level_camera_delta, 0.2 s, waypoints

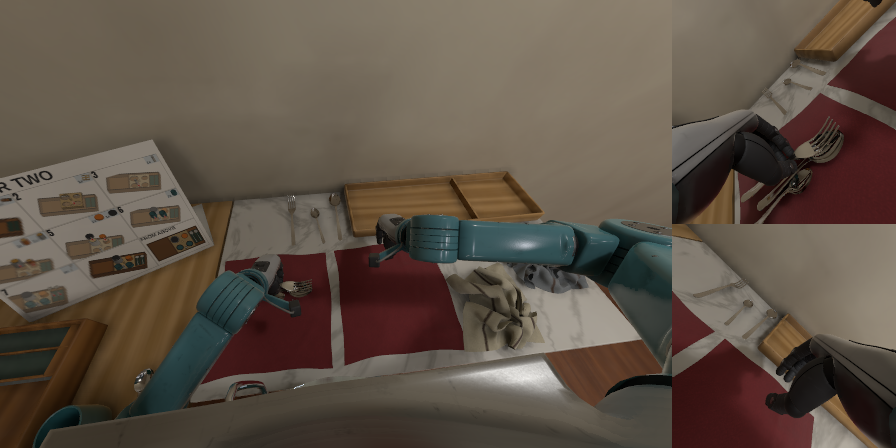R 120 475 292, 0 100 0, -11 0 99, 30, tips 15 24 124, 21 69 126, 4 69 125. L -143 521 215, 0 100 0, 7 0 -100, 4, tips 15 -38 123, 21 -58 124, 4 -58 124. Base. Camera 1402, 0 79 61, 100 0 0

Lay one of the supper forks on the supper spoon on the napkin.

R500500500500500500501t500500500i500500500m500500500 L501508498500499500496t500496499i500502499m500501499 B500500500
